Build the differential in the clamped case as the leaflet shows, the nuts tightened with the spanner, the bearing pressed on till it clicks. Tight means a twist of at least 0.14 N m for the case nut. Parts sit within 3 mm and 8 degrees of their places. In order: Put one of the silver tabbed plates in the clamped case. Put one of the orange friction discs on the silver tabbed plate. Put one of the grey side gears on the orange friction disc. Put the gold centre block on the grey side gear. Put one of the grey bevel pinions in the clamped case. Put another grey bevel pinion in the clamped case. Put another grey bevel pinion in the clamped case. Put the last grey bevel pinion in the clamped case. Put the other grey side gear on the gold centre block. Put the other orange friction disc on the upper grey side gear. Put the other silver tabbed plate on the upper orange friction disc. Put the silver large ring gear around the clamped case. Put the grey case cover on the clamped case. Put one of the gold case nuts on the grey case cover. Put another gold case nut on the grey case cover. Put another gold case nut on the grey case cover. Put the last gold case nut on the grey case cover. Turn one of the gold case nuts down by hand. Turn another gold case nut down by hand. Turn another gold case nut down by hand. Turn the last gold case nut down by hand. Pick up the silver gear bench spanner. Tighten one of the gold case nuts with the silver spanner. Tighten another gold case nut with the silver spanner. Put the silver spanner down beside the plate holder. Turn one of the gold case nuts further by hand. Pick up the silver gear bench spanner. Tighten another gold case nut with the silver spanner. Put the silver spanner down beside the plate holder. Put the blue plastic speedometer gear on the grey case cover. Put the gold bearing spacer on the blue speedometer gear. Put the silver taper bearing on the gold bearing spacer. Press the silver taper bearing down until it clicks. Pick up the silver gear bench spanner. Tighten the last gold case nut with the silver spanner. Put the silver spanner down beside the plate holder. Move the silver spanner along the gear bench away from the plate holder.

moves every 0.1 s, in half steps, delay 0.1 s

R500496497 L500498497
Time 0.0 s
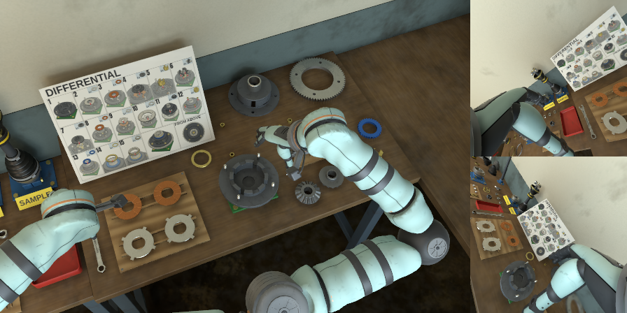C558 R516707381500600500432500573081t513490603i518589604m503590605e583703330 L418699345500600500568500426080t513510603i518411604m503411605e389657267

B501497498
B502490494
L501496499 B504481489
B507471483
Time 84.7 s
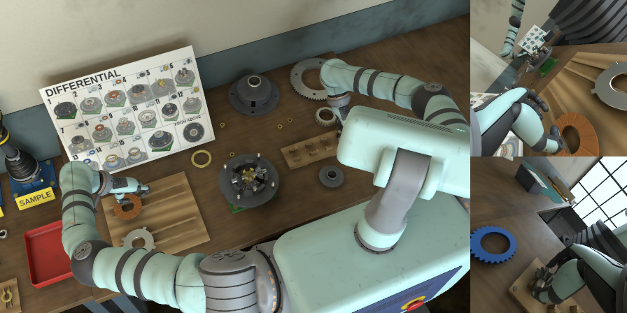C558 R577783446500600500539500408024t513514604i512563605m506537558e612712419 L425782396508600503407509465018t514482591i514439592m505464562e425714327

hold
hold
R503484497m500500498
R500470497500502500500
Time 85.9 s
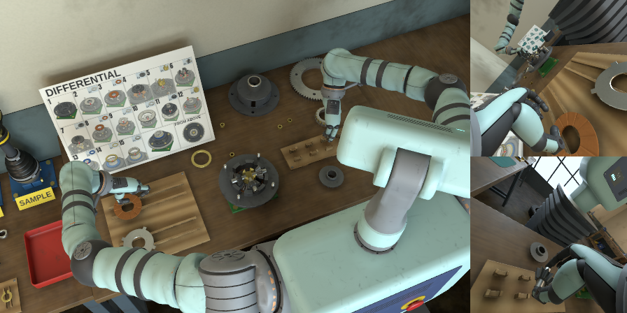C558 R561770438500600500472500404025t513514604i513563605m506538553e619706419 L425782396508600503407509465018t514482591i514439592m505464562e425714327

R446480476500568503500
R448480474500568503500e527494494
R445478474500570503500
R445478474500570503500
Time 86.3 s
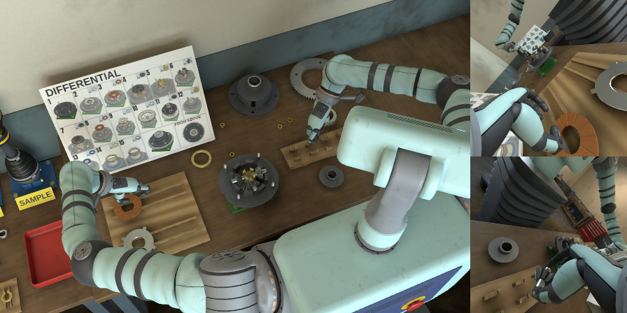C558 R548766433500600500428500431025t513514604i513563605m506538553e625704418 L425782396508600503407509465018t514482591i514439592m505464562e425714327

R446480473500568500500
R445480474500568500500
R445478474501568501500
R445478474501568501500
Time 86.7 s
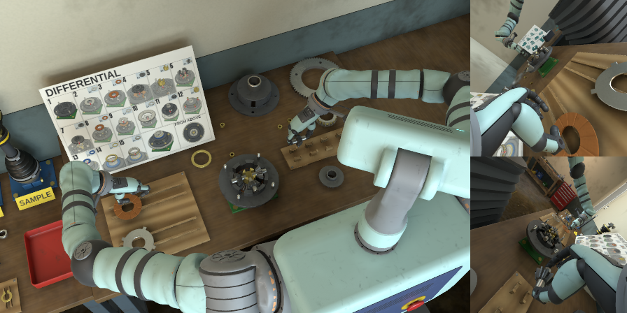C558 R536762428501600500403501475025t513514604i513563605m506538553e626700419 L425782396508600503407509465018t514482591i514439592m505464562e425714327

R446478473500568503500
R445478471500568503500
R445478471501568501500
R445480474501568501500
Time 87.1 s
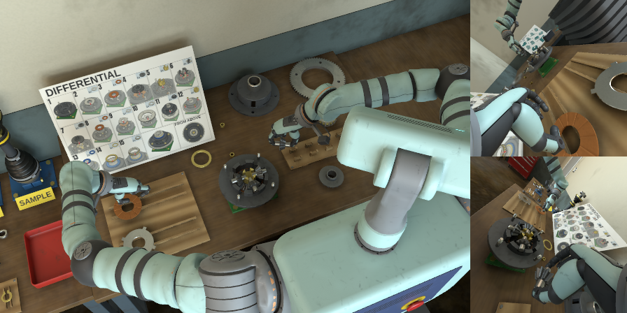C558 R524758422501600500403501526025t512514604i513563605m506538553e619699421 L425782396508600503407509465018t514482591i514439592m505464562e425714327

R443484476500570503500
R445488474501570501500
R445492474501568501500
R445496474501568501500
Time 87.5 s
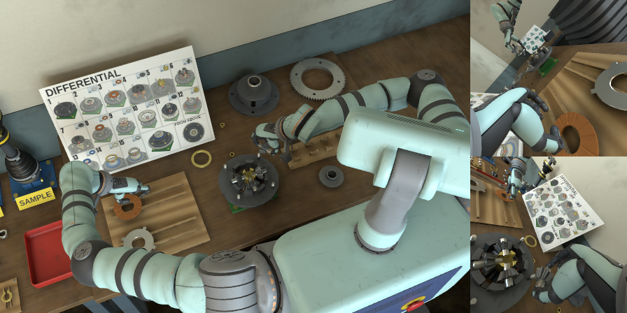C558 R512756417500600500429500570025t512514604i513563605m506538553e600705421 L425782396508600503407509465018t514482591i514439592m505464562e425714327

R448502474501568499500
R455508476501562499500
R471518483501540499500
R489528491500518500500
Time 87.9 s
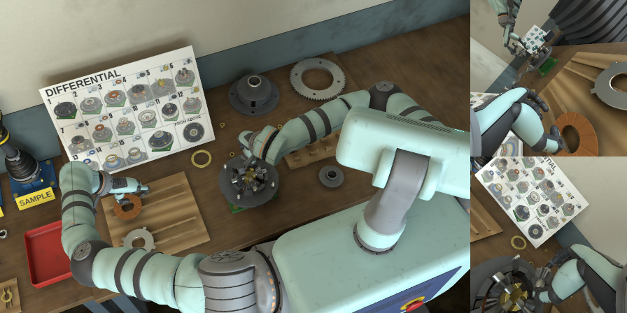C558 R501759413501600501464500593025t512514604i513563605m506538553e580709417 L425782396509600503407509465018t514482591i514439592m505464562e425714327

R500520497
R504504499
hold
hold
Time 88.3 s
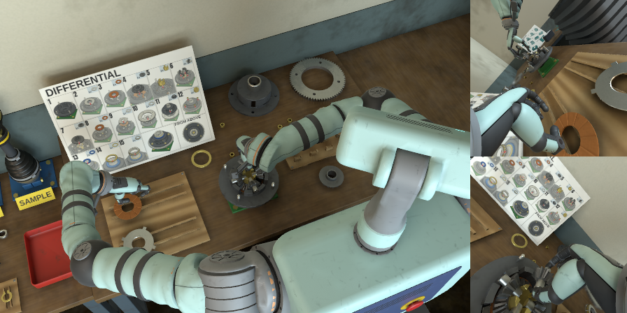C558 R501762413501600501466500594025t512514604i513563605m506538553e579711416 L425782396508600503407509465018t514482591i514439592m505464562e425714327

hold
R503508497
R506522497
R506524497
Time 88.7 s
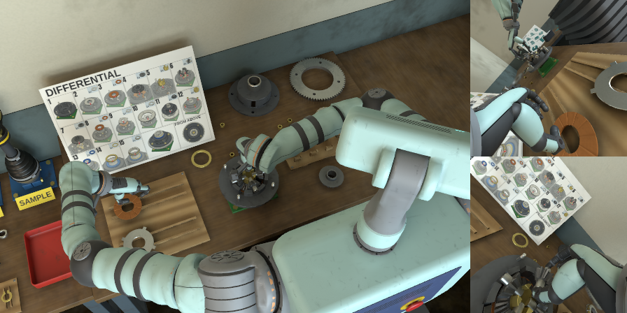C558 R501764413501600501466500594025t512514604i513563605m506538553e580712415 L425782396508600503407509465018t514482591i514439592m505464562e425714327

R504522499t502515498
R501520499
R501516499
R503508497
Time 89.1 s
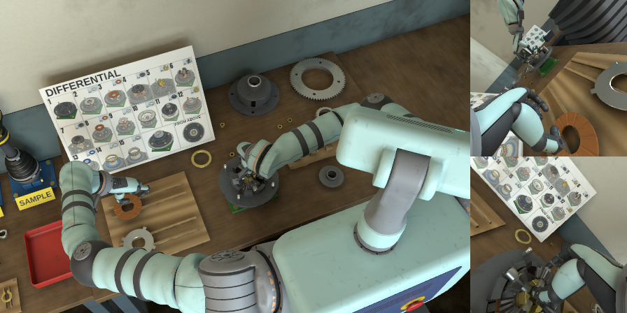C558 R501769413501600501466500594025t513514604i513563605m506538553e580715414 L425782396508600503407509465018t514482591i514439592m505464562e425714327

hold
hold
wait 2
Rt501511498i500489498
Rt500504500i500496500
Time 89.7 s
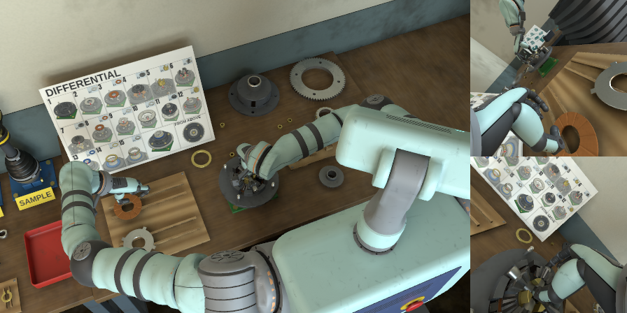C558 R501770412501600501466500594025t513514604i513563605m506538553e580715414 L425782396508600503407509465018t514482591i514439592m505464562e425714327

Rt500499500i500501500
Rt500499500i500501500
Rt500498500i500502500
hold
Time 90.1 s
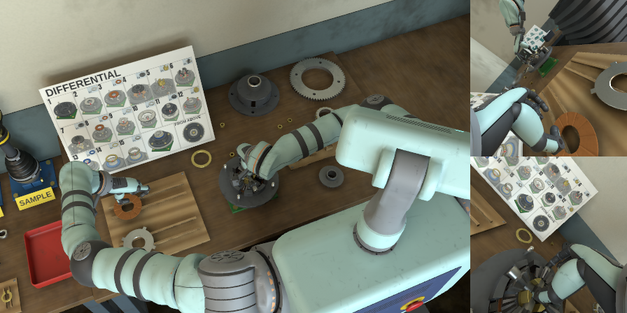C558 R501770412501600501466500594028t513512605i513565606m506538553e580715414 L425782396508600503407509465018t514482591i514439592m505464562e425714327

hold
hold
R501482499
R504466499
